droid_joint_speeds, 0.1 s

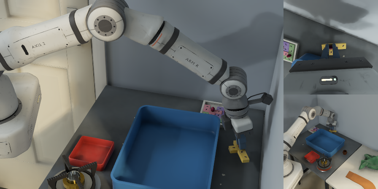R joints 11 61 62 5 44 -19, 800 -124 845, 23 1 -97, 9 -100 1, 11. Torso joints 501. Base. Camera 445 -1052 1672, 5 82 -57, 100 -6 0

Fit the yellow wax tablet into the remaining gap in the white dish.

[-0.14, -0.26, 0.08, 0.14, 0.22, -0.56, 0.91, 0.000, 0.000, 0.000, 0.00]
